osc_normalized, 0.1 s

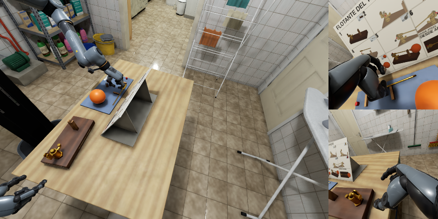R 590 -88 893, -32 70 -64, 93 35 -9, 40, tips 17 7 124, 27 85 125, 6 44 75, -13 40 67. L 417 474 867, 1 -5 -100, -85 -53 2, 7, tips 18 -30 108, 25 -63 109, 6 -44 75, -13 -40 67. Base. Camera 978 66 1510, -27 56 -78, 81 57 13

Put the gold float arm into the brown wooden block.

[0.000, 0.000, 0.000, 0.000, 0.000, 0.000, 0.16, 0.000, 0.000, 0.000, 0.000, 0.000, 0.000, 0.000, 0.000, 0.000, 0.000, 0.000, 0.000, -0.006, 0.051, -0.069, 0.019, 0.014, -0.005, 0.87, 0.000, 0.000, 0.000, 0.000, 0.000, 0.000, 0.000, 0.000, 0.000, 0.000, 0.000, 0.000, 0.000, 0.000, 0.000]
